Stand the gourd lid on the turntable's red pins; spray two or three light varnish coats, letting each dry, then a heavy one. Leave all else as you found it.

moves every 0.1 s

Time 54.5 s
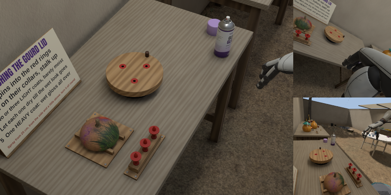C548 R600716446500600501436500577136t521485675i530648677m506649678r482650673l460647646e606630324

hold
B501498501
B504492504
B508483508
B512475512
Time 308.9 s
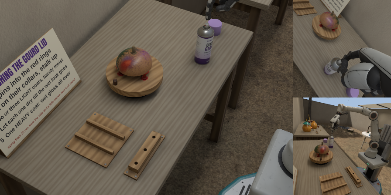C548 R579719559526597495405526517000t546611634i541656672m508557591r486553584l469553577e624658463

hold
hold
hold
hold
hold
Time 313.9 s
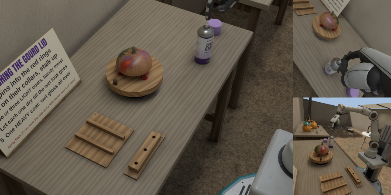C548 R579719559526597495405526517000t546611634i541656672m508557591r486553584l469553577e624658463

hold
hold
hold
hold
hold
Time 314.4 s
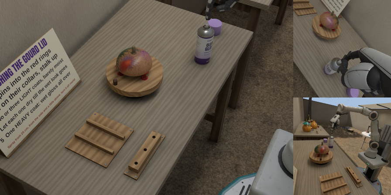C548 R579719559526597495405526517000t546611634i541656672m508557591r486553584l469553577e624658463

hold
hold
hold
hold
hold
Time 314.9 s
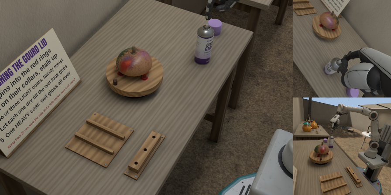C548 R579719559526597495405526517000t546611634i541656672m508557591r486553584l469553577e624658463

hold
hold
hold
hold
hold
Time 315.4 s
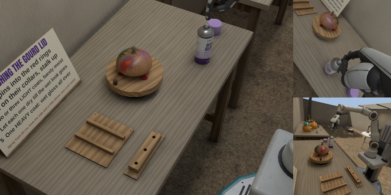C548 R579719559526597495405526517000t546611634i541656672m508557591r486553584l469553577e624658463

hold
hold
hold
hold
hold
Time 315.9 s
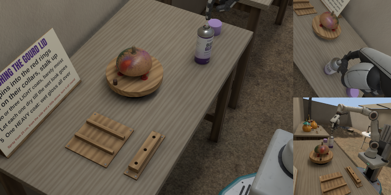C548 R579719559526597495405526517000t546611634i541656672m508557591r486553584l469553577e624658463

hold
hold
hold
hold
hold
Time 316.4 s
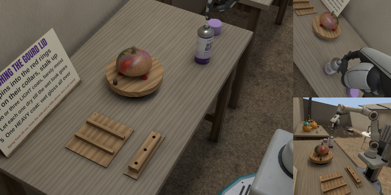C548 R579719559526597495405526517000t546611634i541656672m508557591r486553584l469553577e624658463

hold
hold
hold
hold
hold
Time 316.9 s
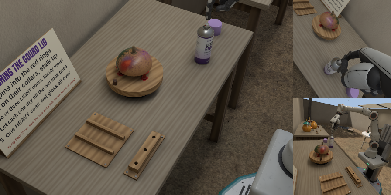C548 R579719559526597495405526517000t546611634i541656672m508557591r486553584l469553577e624658463

hold
hold
hold
hold
hold
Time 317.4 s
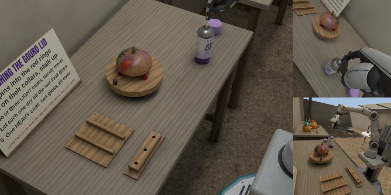C548 R579719559526597495405526517000t546611634i541656672m508557591r486553584l469553577e624658463

hold
hold
hold
hold
hold
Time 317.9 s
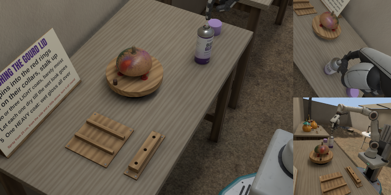C548 R579719559526597495405526517000t546611634i541656672m508557591r486553584l469553577e624658463

hold
hold
hold
hold
hold
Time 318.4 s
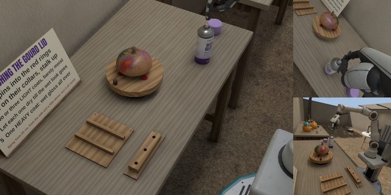C548 R579719559526597495405526517000t546611634i541656672m508557591r486553584l469553577e624658463

hold
hold
hold
hold
hold
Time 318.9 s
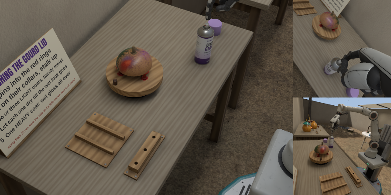C548 R579719559526597495405526517000t546611634i541656672m508557591r486553584l469553577e624658463

hold
hold
hold
hold
hold
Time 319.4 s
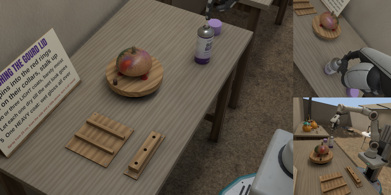C548 R579719559526597495405526517000t546611634i541656672m508557591r486553584l469553577e624658463

hold
hold
hold
hold
hold
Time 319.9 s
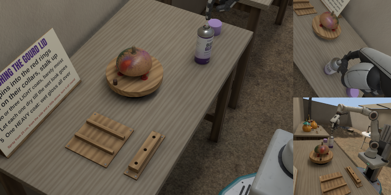C548 R579719559526597495405526517000t546611634i541656672m508557591r486553584l469553577e624658463

hold
hold
hold
hold
hold
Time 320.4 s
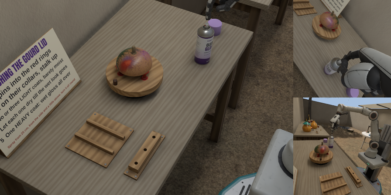C548 R579719559526597495405526517000t546611634i541656672m508557591r486553584l469553577e624658463

hold
hold
hold
hold
hold
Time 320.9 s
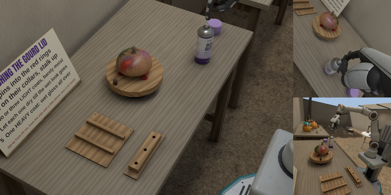C548 R579719559526597495405526517000t546611634i541656672m508557591r486553584l469553577e624658463

hold
hold
hold
hold
hold
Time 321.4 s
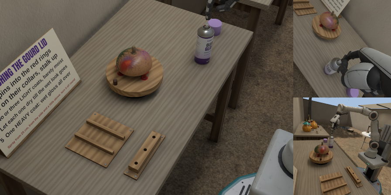C548 R579719559526597495405526517000t546611634i541656672m508557591r486553584l469553577e624658463

hold
hold
hold
hold
hold
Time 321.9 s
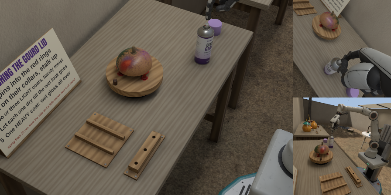C548 R579719559526597495405526517000t546611634i541656672m508557591r486553584l469553577e624658463

hold
hold
hold
hold
hold
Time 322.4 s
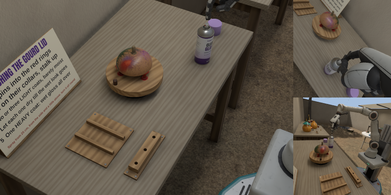C548 R579719559526597495405526517000t546611634i541656672m508557591r486553584l469553577e624658463

hold
hold
hold
hold
hold
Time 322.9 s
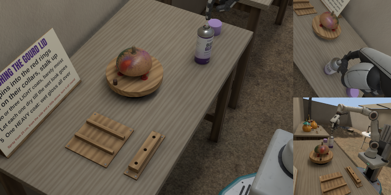C548 R579719559526597495405526517000t546611634i541656672m508557591r486553584l469553577e624658463

hold
hold
hold
hold
hold
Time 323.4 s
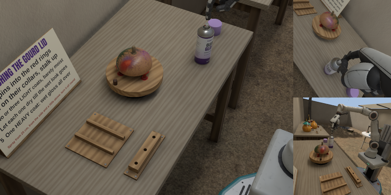C548 R579719559526597495405526517000t546611634i541656672m508557591r486553584l469553577e624658463

hold
hold
hold
hold
hold
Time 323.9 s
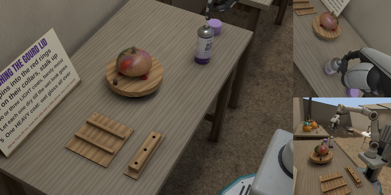C548 R579719559526597495405526517000t546611634i541656672m508557591r486553584l469553577e624658463

hold
hold
hold
hold
hold
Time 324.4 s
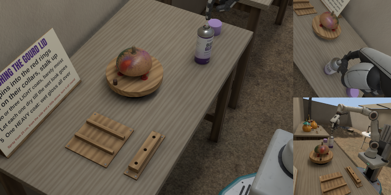C548 R579719559526597495405526517000t546611634i541656672m508557591r486553584l469553577e624658463

hold
hold
hold
hold
hold
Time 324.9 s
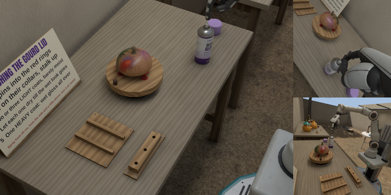C548 R579719559526597495405526517000t546611634i541656672m508557591r486553584l469553577e624658463

hold
hold
hold
hold
hold
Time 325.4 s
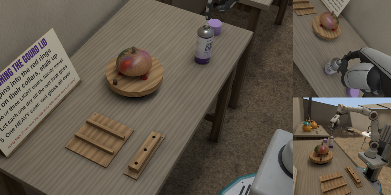C548 R579719559526597495405526517000t546611634i541656672m508557591r486553584l469553577e624658463

hold
hold
hold
hold
hold
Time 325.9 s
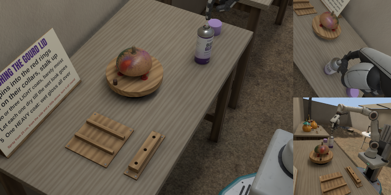C548 R579719559526597495405526517000t546611634i541656672m508557591r486553584l469553577e624658463

hold
hold
hold
hold
hold
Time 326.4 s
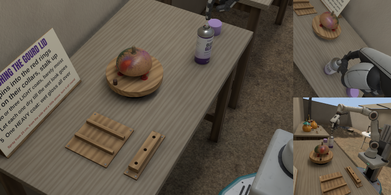C548 R579719559526597495405526517000t546611634i541656672m508557591r486553584l469553577e624658463

hold
hold
hold
hold
hold
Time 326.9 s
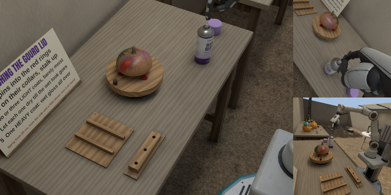C548 R579719559526597495405526517000t546611634i541656672m508557591r486553584l469553577e624658463

hold
hold
hold
hold
hold
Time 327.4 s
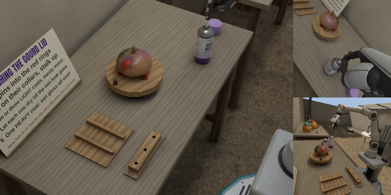C548 R579719559526597495405526517000t546611634i541656672m508557591r486553584l469553577e624658463

hold
hold
hold
hold
hold
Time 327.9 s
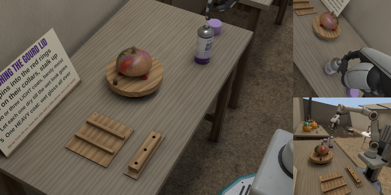C548 R579719559526597495405526517000t546611634i541656672m508557591r486553584l469553577e624658463

hold
hold
hold
hold
hold
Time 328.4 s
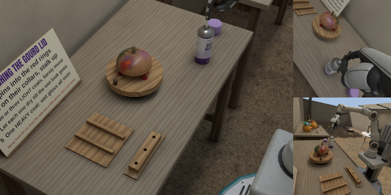C548 R579719559526597495405526517000t546611634i541656672m508557591r486553584l469553577e624658463

hold
hold
hold
hold
hold
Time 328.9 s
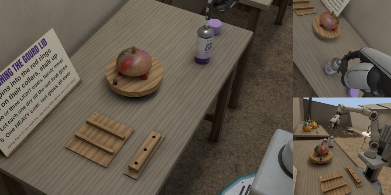C548 R579719559526597495405526517000t546611634i541656672m508557591r486553584l469553577e624658463

hold
hold
hold
hold
hold
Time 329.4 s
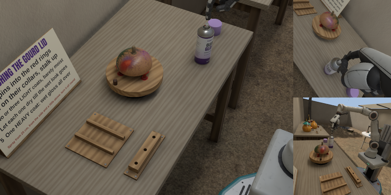C548 R579719559526597495405526517000t546611634i541656672m508557591r486553584l469553577e624658463

hold
hold
hold
hold
hold
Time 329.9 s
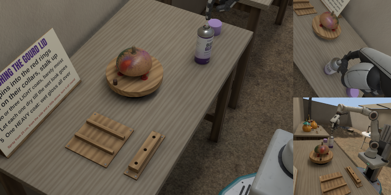C548 R579719559526597495405526517000t546611634i541656672m508557591r486553584l469553577e624658463

hold
hold
hold
hold
hold
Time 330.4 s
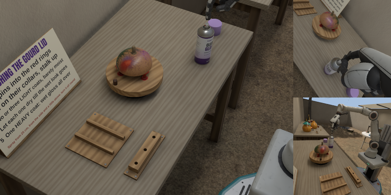C548 R579719559526597495405526517000t546611634i541656672m508557591r486553584l469553577e624658463

hold
hold
hold
hold
hold
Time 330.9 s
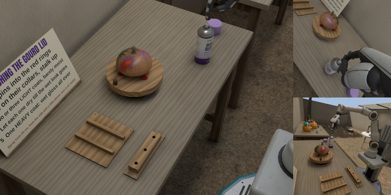C548 R579719559526597495405526517000t546611634i541656672m508557591r486553584l469553577e624658463

hold
hold
hold
hold
hold
hold
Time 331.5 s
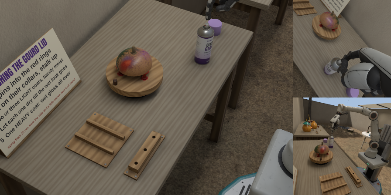C548 R579719559526597495405526517000t546611634i541656672m508557591r486553584l469553577e624658463

hold
hold
hold
hold
hold
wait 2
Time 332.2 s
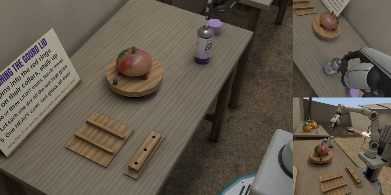C548 R579719559526597495405526517000t546611634i541656672m508557591r486553584l469553577e624658463

hold
hold
hold
hold
hold
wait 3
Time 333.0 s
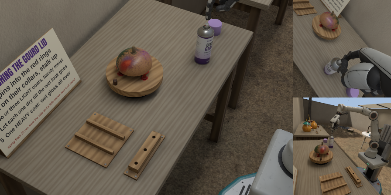C548 R579719559526597495405526517000t546611634i541656672m508557591r486553584l469553577e624658463

hold
hold
hold
hold
hold
hold
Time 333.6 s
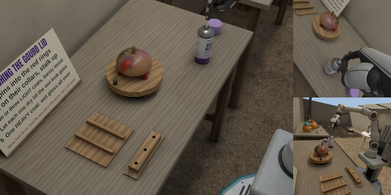C548 R579719559526597495405526517000t546611634i541656672m508557591r486553584l469553577e624658463

hold
hold
hold
hold
hold
hold
